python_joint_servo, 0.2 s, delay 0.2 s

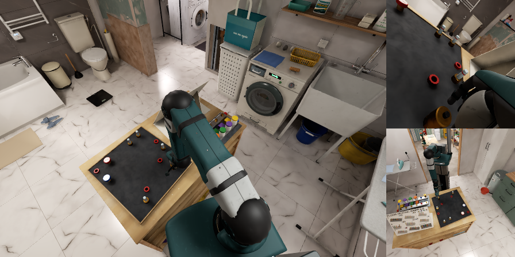R joints -13 68 117 -41 0, 496 117 69, 0 0 -100, 97 23 0, 30, tips 15 16 124, 16 78 126, 6 43 74. Torso joints 936. Base. Head -18 52. Camera 12 150 1001, 59 -19 -79, -31 -95 0
arm.servo_j([-0.229, 1.179, 2.039, -0.719, 0.000])
arm.gripper.move(0.030)
arm.move_thumb(0.015, 0.016, 0.124)
arm.move_index(0.016, 0.078, 0.126)
arm.move_middle(0.006, 0.043, 0.074)
torso.move(0.936)
base.move(0.000, 0.000, 0.000)
head.move(-0.317, 0.905)

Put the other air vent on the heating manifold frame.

arm.servo_j([-0.227, 1.223, 2.007, -0.734, -0.001])
arm.move_thumb(0.015, 0.015, 0.125)
arm.move_index(0.016, 0.078, 0.125)
